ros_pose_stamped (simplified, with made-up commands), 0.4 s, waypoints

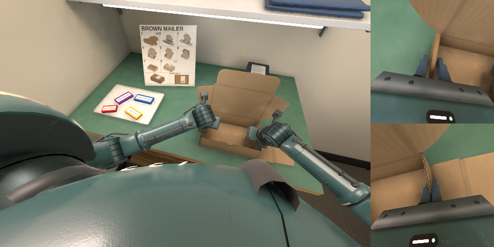R 530 -108 18, 52 7 -85, 13 -99 0, 2. L 485 111 51, 54 8 -84, 14 -99 0, 24. Base. Head 24 53. Camera 93 30 568, 55 24 -80, 41 -91 0
right_pose: {position: {x: 0.5298, y: -0.1079, z: 0.0184}, orientation: {x: -0.960, y: -0.065, z: -0.273, w: 0.016}}
right_gripper: {position: 0.0024}
left_pose: {position: {x: 0.4854, y: 0.1115, z: 0.0506}, orientation: {x: -0.957, y: -0.068, z: -0.283, w: 0.022}}
left_gripper: {position: 0.0237}
base: {forward: 0.0000, left: 0.0000, turn_left: 0.000}
head: {pan: 0.421, tilt: 0.932}

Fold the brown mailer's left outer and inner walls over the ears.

right_pose: {position: {x: 0.5255, y: -0.1075, z: -0.0025}, orientation: {x: -0.962, y: -0.071, z: -0.264, w: 0.015}}
right_gripper: {position: 0.0000}
left_pose: {position: {x: 0.4869, y: 0.1116, z: 0.0327}, orientation: {x: -0.957, y: -0.068, z: -0.283, w: 0.020}}
left_gripper: {position: 0.0179}
base: {forward: 0.0000, left: 0.0001, turn_left: 0.000}
